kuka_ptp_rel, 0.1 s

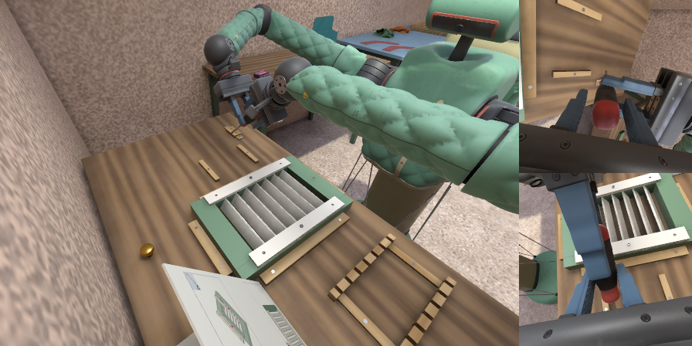R joints 127 62 -118 114 -39 62 123, 671 -230 181, -6 66 -75, 100 9 0, 31. L joints 108 25 -93 109 108 -45 88, 668 -205 204, 6 -70 -71, 6 -71 71, 50. Torso joints 465. Camera 990 320 532, -42 -62 -67, -84 54 3

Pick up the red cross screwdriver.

R: GRIP(21.5)
L: PTP_REL {A1 -0.15, A2 -0.01, A3 0.13, A4 -0.01, A5 -0.14, A6 -0.11, A7 0.05}
